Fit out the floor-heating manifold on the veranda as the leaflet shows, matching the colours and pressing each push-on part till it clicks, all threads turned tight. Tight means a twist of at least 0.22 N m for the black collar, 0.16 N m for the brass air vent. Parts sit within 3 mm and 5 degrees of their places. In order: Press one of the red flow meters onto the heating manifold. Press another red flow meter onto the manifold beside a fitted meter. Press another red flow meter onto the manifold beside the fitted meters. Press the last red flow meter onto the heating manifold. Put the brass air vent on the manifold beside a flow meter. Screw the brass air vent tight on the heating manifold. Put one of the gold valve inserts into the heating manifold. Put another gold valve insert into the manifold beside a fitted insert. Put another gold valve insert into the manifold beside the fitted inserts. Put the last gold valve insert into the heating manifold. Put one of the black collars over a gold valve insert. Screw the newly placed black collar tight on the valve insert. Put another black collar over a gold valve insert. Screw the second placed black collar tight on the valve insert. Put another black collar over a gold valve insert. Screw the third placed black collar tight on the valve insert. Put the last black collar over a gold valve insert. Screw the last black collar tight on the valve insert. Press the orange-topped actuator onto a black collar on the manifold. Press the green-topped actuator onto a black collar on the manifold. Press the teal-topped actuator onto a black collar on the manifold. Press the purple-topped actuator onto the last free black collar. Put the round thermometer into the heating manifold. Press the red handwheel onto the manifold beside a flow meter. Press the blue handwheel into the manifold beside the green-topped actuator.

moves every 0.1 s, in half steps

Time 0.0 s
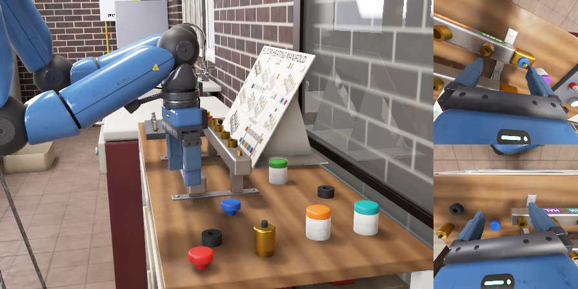C515 R483574474501600500464500593094e413541444 L478573569500600500464500593094e403533550

hold
R500494500 L500494500
R500480500e500482500 L500480500e500482500
R500466500e500464500 L500464500e500464500
R500460500e499456498 L499460498e499456498
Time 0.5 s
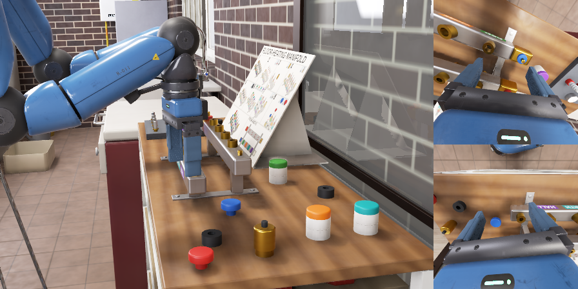C515 R483568474501600500464500593094e414537444 L478568570500600500464500593094e403530550

R497468500e499464498 L499470498e497466500
R499484498e499482498 L499484498e500482500
R500496500
hold
hold
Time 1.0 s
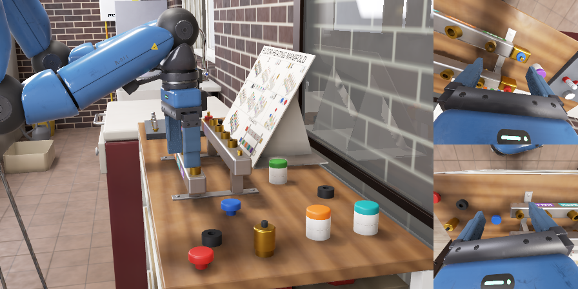C515 R483565474501600500464500593094e413532444 L478565569500600500464500593094e403525550

hold
R510504480502500499460 L485498519500502497460
R522510457502500499460 L466500541502502496460
R534514436500500500460 L450502559502504496460
R544514420499500498468 L440502572502504493500
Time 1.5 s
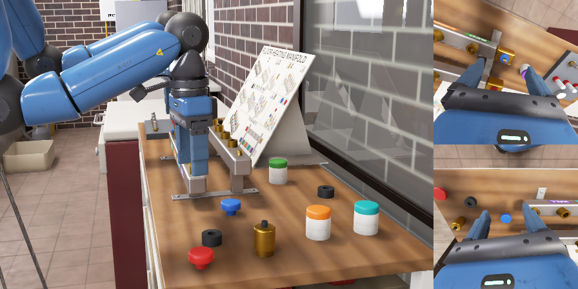C515 R489568464501600501464500593063e414532443 L470565579503600501466500594081e397527551

R548516412 L436502580502504493460
R548516409 L434502582502506493463
R548514409 L433502580504506495500
R548514409498500501500 L433502580504504495500
R547514410 L434502582504504492500
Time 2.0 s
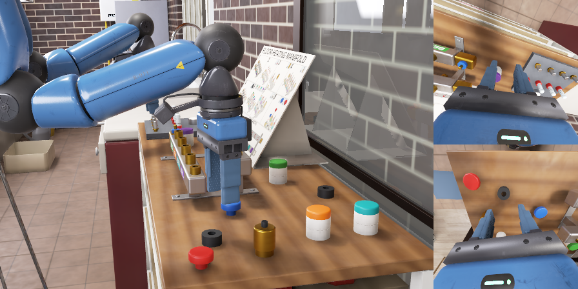C515 R502572439500600501464499593053e422531441 L452566602510599502471501596037e386530554

R543514416 L434502582504506492500
R537510431 L433502580504506495500
R526506449498502501500 L433502580504504495500
R515502473 L433502580502504493500
L434502582502504493500
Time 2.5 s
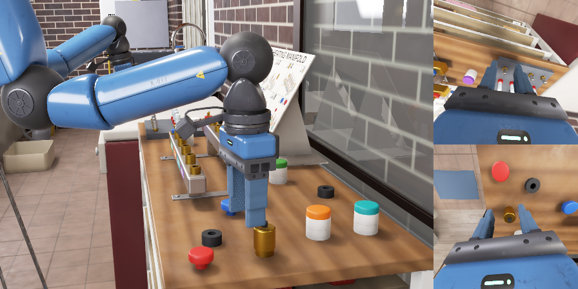C515 R509574425500600501465499594053e431529437 L434567624517598504476501597037e380530558

R500500500 L433502583502504493500
L434502582502506493500
L436500577502506493500
L438500573504504495500
L448500560504502495500
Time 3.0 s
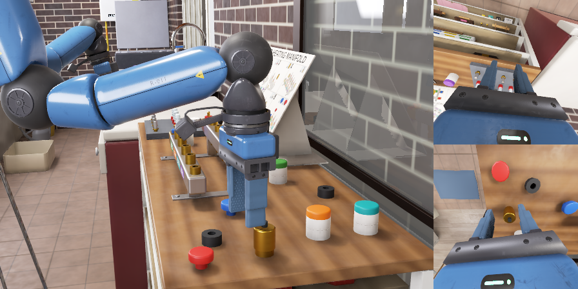C515 R509574425500600500465500594053e431529437 L416567645524597505480500598037e377528568

L463500544502502496500
L480500523
hold
hold
hold
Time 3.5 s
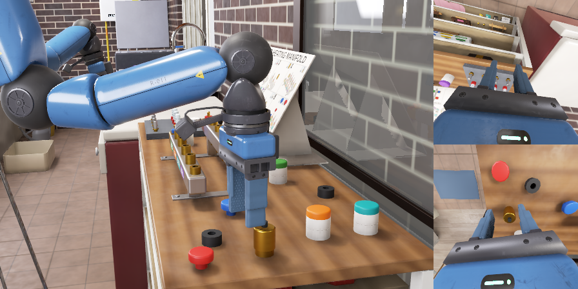C515 R509575425500600500465500594053e431529437 L413567650525597505481500598037e376527572

hold
hold
B504503496
B511509489
B520516481
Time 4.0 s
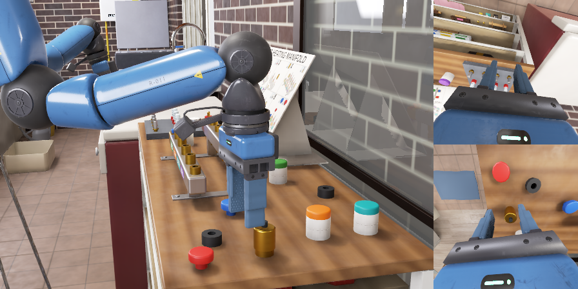C515 R509574425500600501467499594053e432529438 L418566651526596505483500599037e379527574

B526521475
B531524471
B533526470
B533526470
B530524471
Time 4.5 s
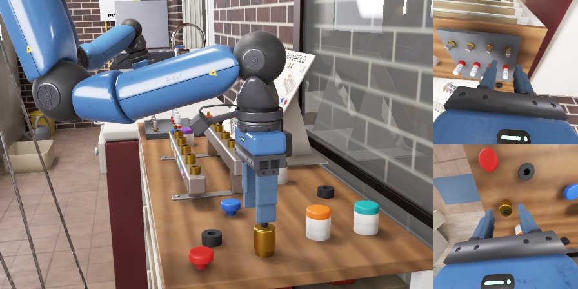C515 R515575429500600500477500597053e438529449 L449568664526597501494500600037e399527590

B525520474
B519515481
B512509488
hold
hold
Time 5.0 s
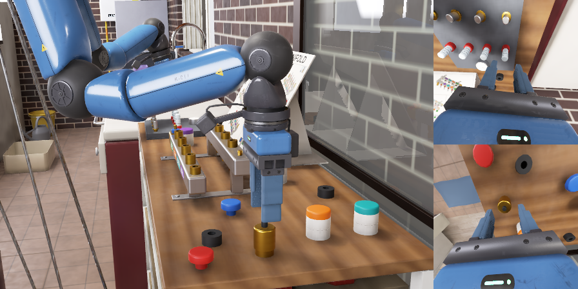C515 R517575430500600500482500598053e442529455 L463568668525597500500500600037e412527598

hold
hold
hold
hold
hold
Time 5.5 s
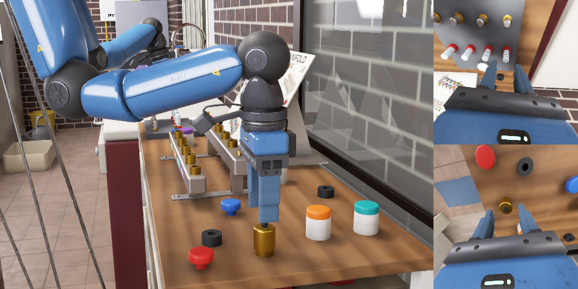C515 R516575429500600500482500598053e441529455 L462567667526597500499500600037e412527597

L501500502
hold
hold
L495500496
L495502496
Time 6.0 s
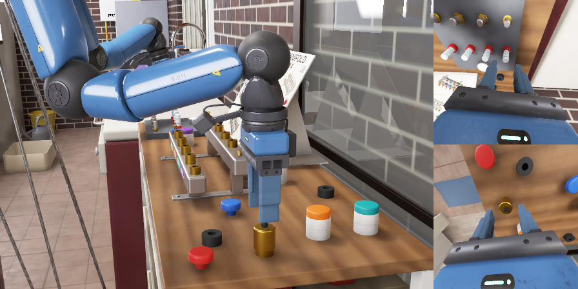C515 R516574429500600500482500598053e441529455 L462567667526597500499500600037e412527597

L496508498
L498512501
L498510501
L500506500
hold
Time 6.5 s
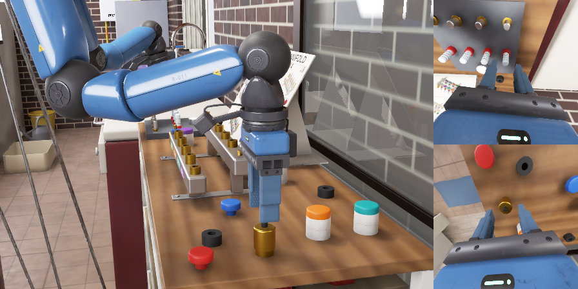C515 R516574429500600500482500598053e441529455 L461570667526597500499500600037e411527597

hold
hold
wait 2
L502506499
L503512498
L503524498
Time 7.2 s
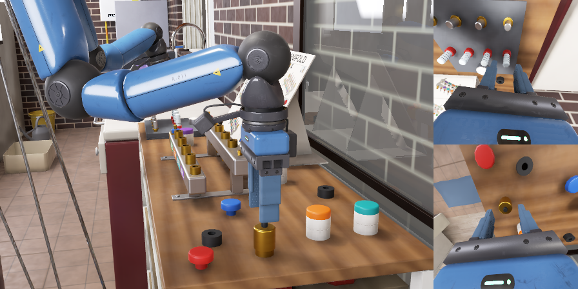C515 R516574429500600500482500598053e441529455 L462572667526597500499500600037e411527596

L503534500
L500542500
L500546500
L500538500
L500524500502500499463
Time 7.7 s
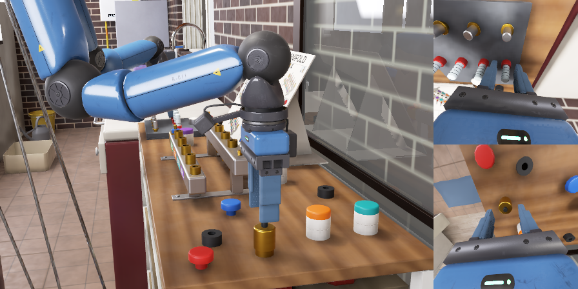C515 R516574429500600500482500598053e441529455 L462583667526597500500500600037e411528596

L500516500
L499512498
hold
hold
hold
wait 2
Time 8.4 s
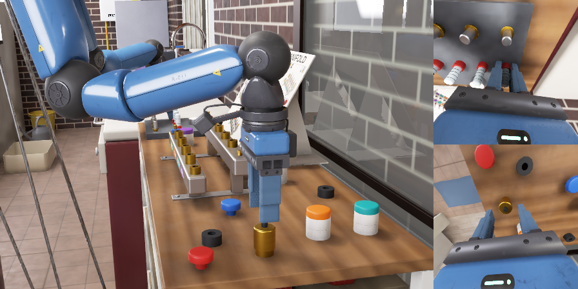C515 R516575429500600500482500598053e441529455 L462584667526596500499500600020e411528595

R496498495 L500480500
R494498492 L500458500
R495498494 L505440494
L513432485
L520434467
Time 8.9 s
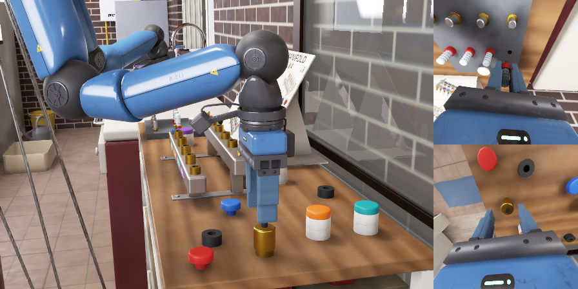C515 R515574428500600500482500598053e441529455 L464571664526596501499499600020e411528595

L524444449
L524460430499500498500
L523474419
L522484407
L521488400
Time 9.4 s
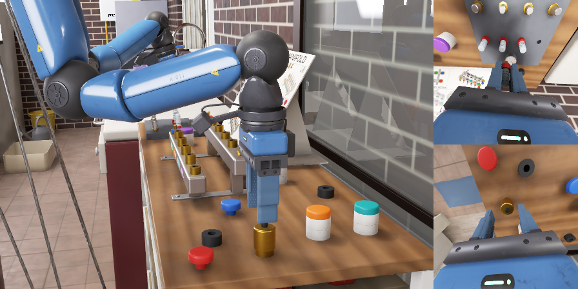C515 R515574428500600500482500598053e441529455 L470562643527596501499499600020e409531584

L524492398498500501500
L524494398
L524494398
R500500500 L525492399
L525492399
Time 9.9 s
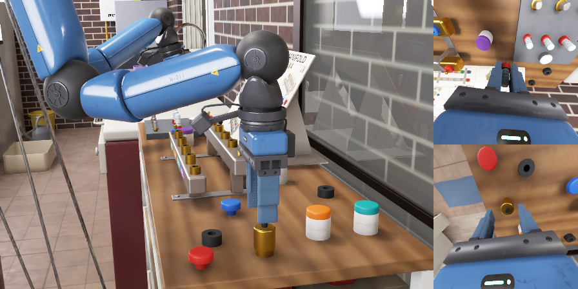C515 R515574428500600500482500598053e441529455 L477560615526597501499499600020e401533572

L525492399
L525492399
L527490398
L527492398
L528492400
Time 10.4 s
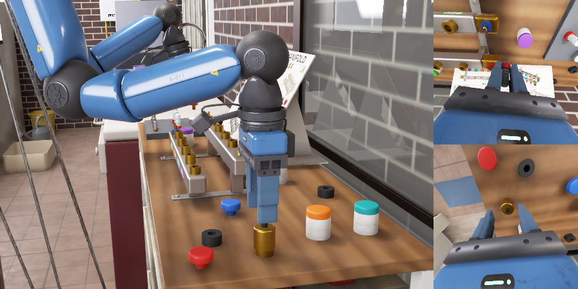C515 R515574428500600500482500598053e441529455 L483558589526597501499499600020e397533569

L528490400
L528490400
L530490398
L529492397
L530492398
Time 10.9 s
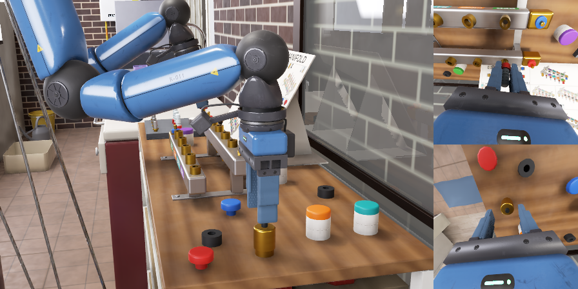C515 R515574428500600500482500598053e441529455 L491556559526597501499499600020e403533569

L530494398
L530494398
L530494398
L530496398
L530496398
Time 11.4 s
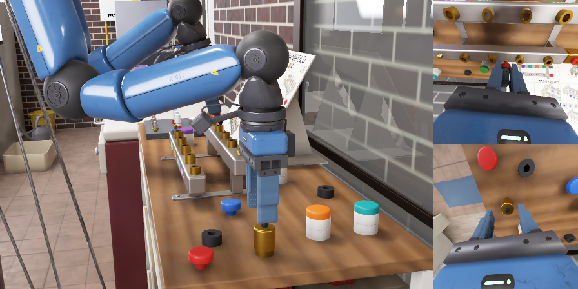C515 R515574428500600500482500598053e441529455 L499554531526597501499499600020e416531561

L530496398
L530496401
L525500412
L520504428
L513510455
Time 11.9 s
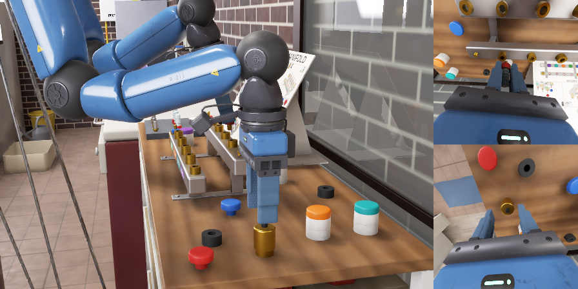C515 R515574428500600500482500598053e441529455 L505555507526597501499499600020e427526550

L507516477
L501514492
L499508498
hold
hold
hold
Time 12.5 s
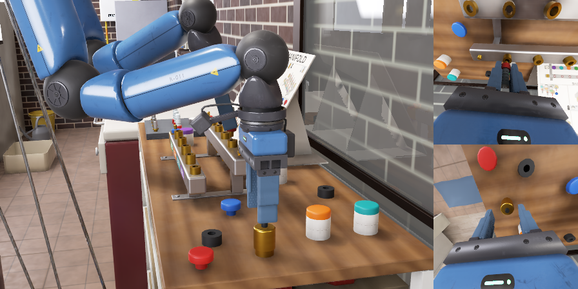C515 R515574428500600500482500598053e441529455 L506557505526596500499500600020e428525548

hold
hold
L502502503
L504504505
L502504503
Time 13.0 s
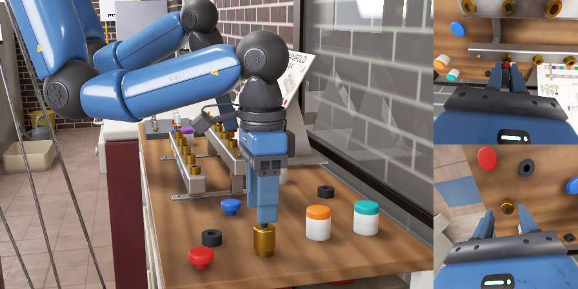C515 R515574428500600500482500598053e441529455 L506558506526597500499500600020e428525549

L498506501
L498512501
L500516500
L500516500
L500516500
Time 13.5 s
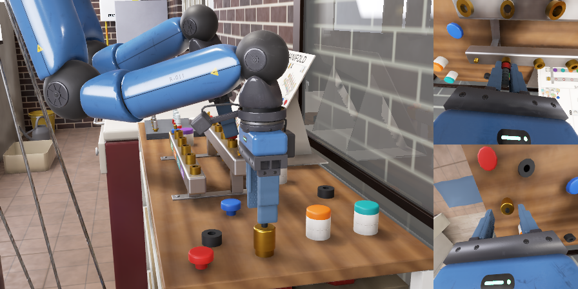C515 R515574428500600500482500598053e441529455 L506562506526597500499500600020e427525549

L500510500
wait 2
L499508498
L499512498
L498518501
L498522501500502503500
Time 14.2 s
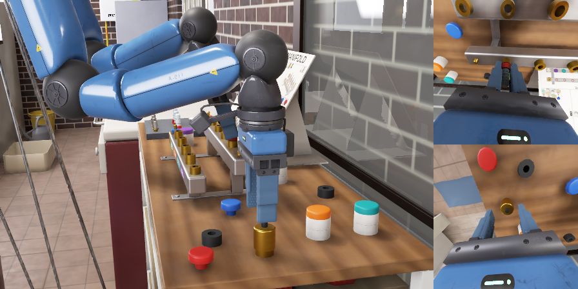C515 R515574428500600500482500598053e441529455 L506562506527596500499500600020e427526549

hold
L498522501501500504500
hold
hold
L499514498
L499508498
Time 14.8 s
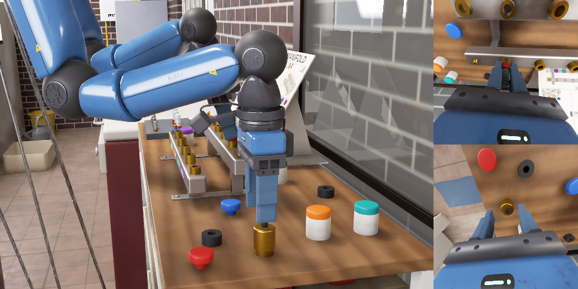C515 R515574428500600500482500598053e441529455 L506563506527596500499500600020e427526549

L499502498
L499498498
L499496498
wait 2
L499496498500500500513
hold
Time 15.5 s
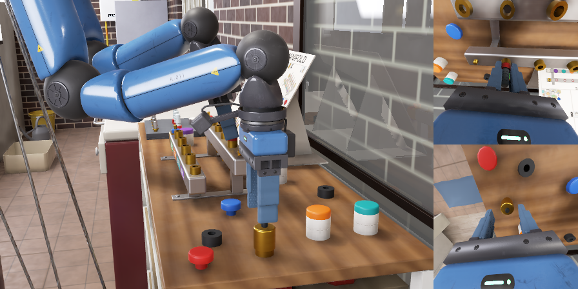C515 R515574428500600500482500598053e441529455 L506563506526597500499500600020e427526549

hold
hold
hold
hold
hold
